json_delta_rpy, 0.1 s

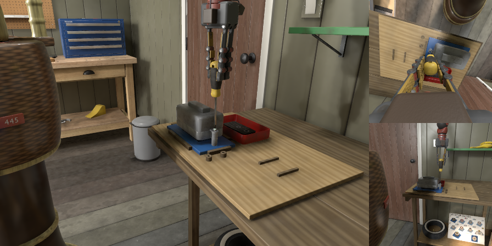R 515 451 253, 0 0 -100, -100 7 0, 31. Base. Camera 956 -169 377, -63 69 -34, 74 67 0

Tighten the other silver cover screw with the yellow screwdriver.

{"arm": {"position": {"x": 0.6, "y": -0.1, "z": 0.3}, "rotation": {"roll": 0.0, "pitch": -0.1, "yaw": 10.1}, "grip": 0.16}}
